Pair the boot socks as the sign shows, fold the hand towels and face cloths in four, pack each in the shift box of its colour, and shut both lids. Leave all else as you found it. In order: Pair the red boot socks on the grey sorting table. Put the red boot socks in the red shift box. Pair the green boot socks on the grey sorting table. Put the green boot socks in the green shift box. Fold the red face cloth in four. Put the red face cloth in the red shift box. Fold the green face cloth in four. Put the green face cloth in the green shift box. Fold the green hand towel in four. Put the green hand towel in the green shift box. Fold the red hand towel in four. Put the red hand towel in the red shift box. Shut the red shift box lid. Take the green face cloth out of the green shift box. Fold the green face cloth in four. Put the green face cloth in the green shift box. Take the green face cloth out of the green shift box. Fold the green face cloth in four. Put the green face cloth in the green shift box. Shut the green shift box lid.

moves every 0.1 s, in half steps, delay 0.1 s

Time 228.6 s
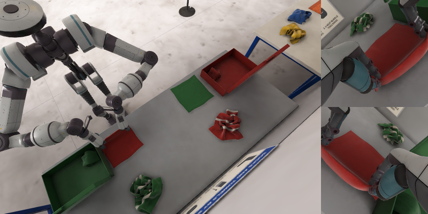C565 R372773312495600505575507435000t521544654i530564655m506566655e241718304 L410773340498600506460493591000t522457654i531437655m506439653e458730461

R503494496 L503496496
hold
hold
hold
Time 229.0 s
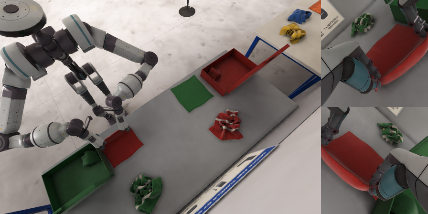C565 R373772311494600505575508434000t521544654i530564655m506566655e241718304 L411772339498600506460493591000t522457654i531437655m506439653e458730461

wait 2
R503494496 L504494497502498502500e505490493
R507488491502500502500e509488491 L507488491504498503500
R514482484504500503500 L514482484506498503500
R517480480503500504500 L517482480508498503500
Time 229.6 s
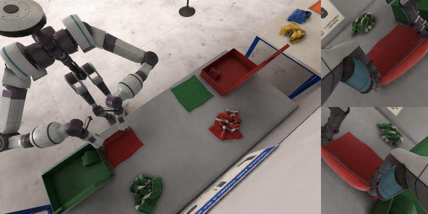C565 R374769310493600507575509434000t521544654i530564655m506566655e243716302 L412770338496600509459490591000t522457654i531437655m506439653e459728458

R517480476505502505500 L519480476507498505500
R520482474505502505500 L520484474507498505500
R522486473503502504500 L520486472506498503500
R522490473503502506500 L520490472506498503500
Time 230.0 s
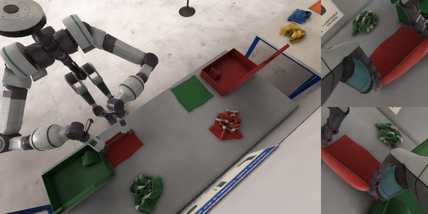C565 R378766304490599510574514434000t521544654i530564655m506566655e249715300 L416766333493599514458484589000t522457654i531437655m506439653e459726452

R522494471505502507500 L522494471506498503500
R522498471505502505500 L522498471506498503500
R520502470505502505500e527492493 L522502471506498503500
R520504470503500504500e529492492 L522504471506498503500
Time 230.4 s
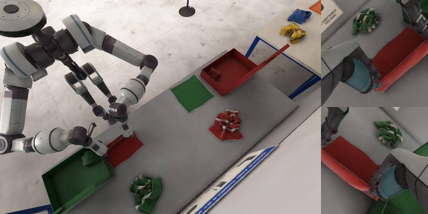C565 R383765298485598514572521434000t521544654i530564655m506565655e256714299 L421766327490598518457479588000t522457654i531437655m506439653e458725446

R522506471503502504500e529496494 L520506470506498503500
R520514472505502505500 L520512472508498503500
R520512472503502504500 L520512472506498501500
R518518474503502504500 L520520474506500503500
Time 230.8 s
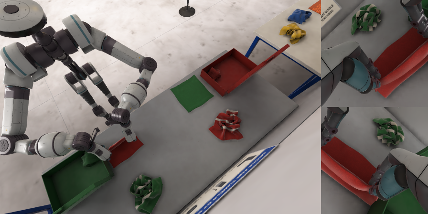C565 R387767292482597518570525433000t521544654i530564655m506565655e262713298 L425767321488597523456474586000t522457654i531437655m506439653e457724439

R517524478505502505500 L517524478506500503500e495496479
R517524478505502505500 L517522478506498503500
R515526480503502504500 L515526480506498503500
R513530481503502504500 L512530483506498503500
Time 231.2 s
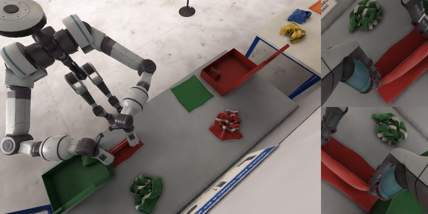C565 R391772288478595522568531434000t521544654i530564655m506565655e268715298 L429773316485595528456468584000t522457654i531437655m506439653e455724434

R510530483503502504500 L512530485506498503500t504464485
R510530487503502504500 L512530485506498503500
R509530489503502504500 L509530489506498503500
R507528491504500503500 L505528493
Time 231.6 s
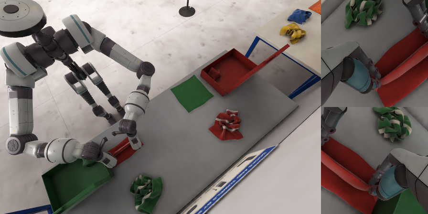C565 R393779285475593525566535434000t521544654i530564655m506565655e273717299 L431779313482593532456463582000t522457654i531437655m506439653e452726430

R505520495502500502500 L505522495502500500500
R500512498 L502514498502500500500
R500506498 L500506500
R500504500500500500500
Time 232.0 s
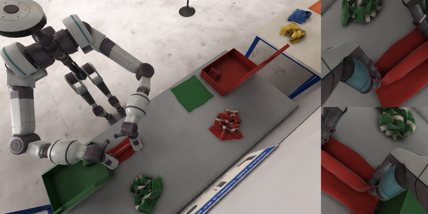C565 R393782284474593526565537434000t521544654i530564655m506565655e275718300 L432782312482593533456462581000t522457654i531437655m506439653e451727429

L500502500
R500500500
hold
R501498496 L502498498
R503496494 L504496497
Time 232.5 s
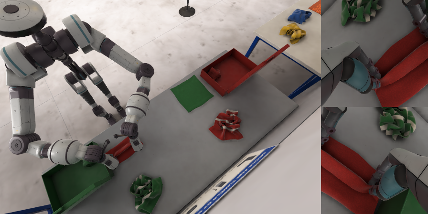C565 R394782284474593526565537434000t521544654i530564655m506565655e275718300 L432782312482593533456462582000t522457654i531437655m506439653e451727429

R503494492502500500500 L505496495
R503494492 L505496493
R505494491 L507494493
R505496493500500502500 L507494495
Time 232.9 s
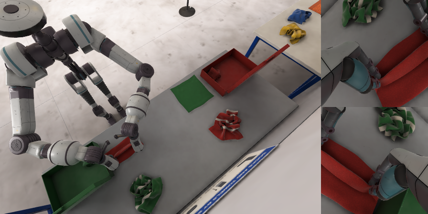C565 R394781282474593527565538434000t521544654i530564655m506565655e276718300 L433781311482593533456462581000t522457654i531437655m506439653e451726428

R503498494 L504496497
R501498496 L503496496
R500498498 L502498498
hold
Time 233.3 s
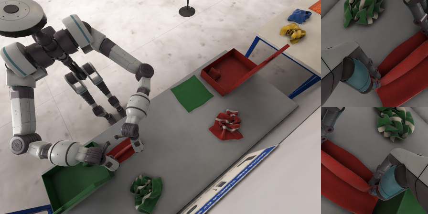C565 R395780281473592527565538434000t521544654i530564655m506565655e277717299 L434781310482593533456462582000t522457654i531437655m506439653e451726427

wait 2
Ri499478490 Lt504465486i497523490
Rt503522491i499490495m500500497 Lt502478491i498510495m500497499
Rt501496498i500514501m500517500 Lt500503498i499487501m500482502
Rt501477500i501529500m500525501 Lt500521500i499470501m500468503
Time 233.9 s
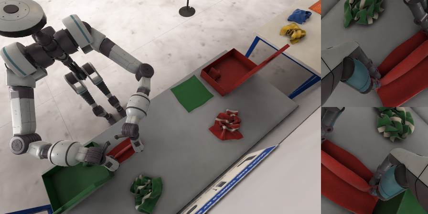C565 R395780281473593527565538434003t520545653i529567655m506570654e277717300 L434781310482593533456462582001t521456653i530435655m506434653e451726427

Rt501472500i501529499m500521500 Lt501527501i499471500m500473502
Rt500478501i501522499m500518500 Lt500522501i500481499m500483500
Rt500492500i500508500m500509500 Lt500508499i500491498m500492499
Ri500502500m500505500 Li500496499
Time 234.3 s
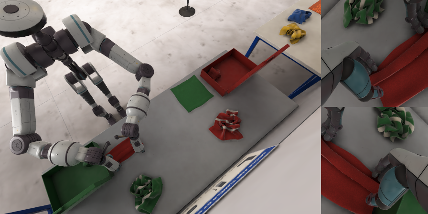C565 R395780281473592527565538434056t521519653i530596654m506595654e277717299 L434781310482593533456462582053t521480654i530407655m506407654e451726427

Li500497500
hold
hold
L500498500
R500498500
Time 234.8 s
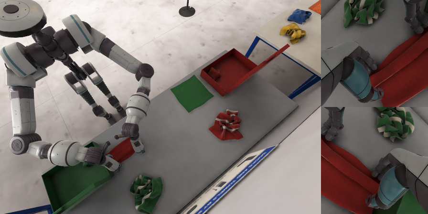C565 R395780281473592527565538434055t521520654i530596654m506596654e277717299 L434781310482593533456462582055t522480653i530404655m506404654e451726427

R500496500e499492496 L500496500
R500494500 L500496500
R500494500 L500494500
R500494500 L500494500
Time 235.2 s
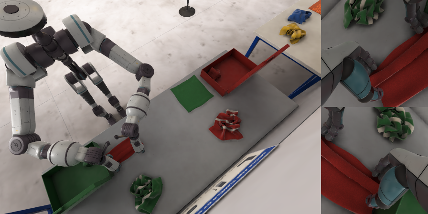C565 R395779281473593527565538434055t521520654i530596654m506596654e277716299 L434780310482593533456462582055t522480653i530404655m506404654e451725427

R500492500 L500492500
R500490500 L500490500
R500488500 L500488500
R500486500 L500486500
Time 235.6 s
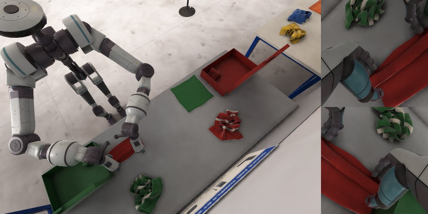C565 R395777281473593527565538434055t521520654i530596654m506596654e277715299 L434778310482593533456462582055t522480653i530404655m506404654e452725427

R500482500 L500482500
R500478500 L500478500e506484497
R500474500 L500474500
R500470500 L500470500
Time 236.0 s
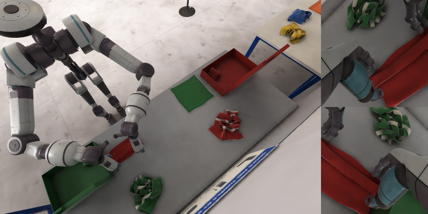C565 R395772281474593527565538434055t521520654i530596654m506596654e277713298 L434773310482593533456463582055t522480653i530404655m506404654e453722427

R500470500 L498470500
R500472500 L500472500
R500478500 L500478500
R500486500500502500500 L500486500
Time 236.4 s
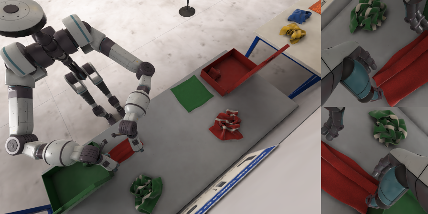C565 R395767282473593527565538434055t521520654i530596654m506596654e277712297 L434768310482593533456463582055t522480653i530404655m506404654e454720426

R500492498 L500492500
hold
hold
hold
